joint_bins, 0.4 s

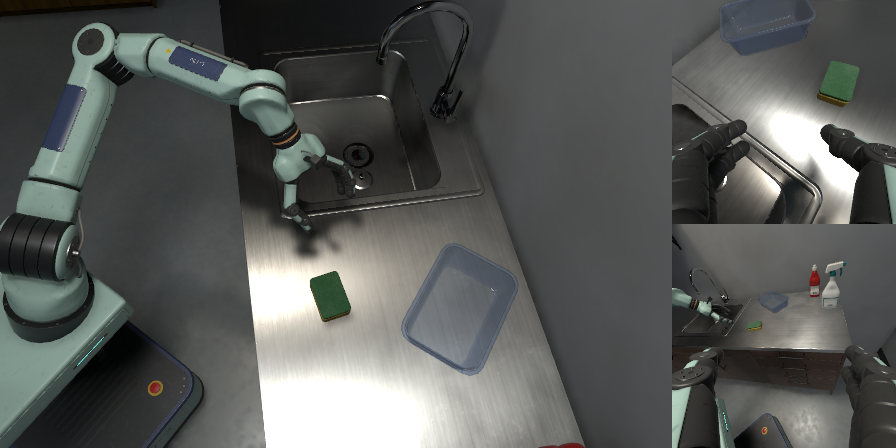R joints -30 -10 -13 112 14 55 28, 481 -65 1277, 39 75 -54, 77 -58 -25, 152, tips 0 -92 177, 15 90 178, -15 90 178. L joints -59 -55 -68 107 -82 70 53, 431 652 1006, 59 -4 -81, -13 -99 -5, 95, tips 0 60 177, 15 -58 178, -15 -58 178. Torso joints 452. Camera 704 197 1973, -21 40 -89, 82 57 6

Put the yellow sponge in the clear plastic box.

128 128 128 128 128 128 128 255 128 128 128 128 128 128 128 128 128 101 125 124 134 134 133 120 160 128 128 128 128 128 128 128 128 128 128
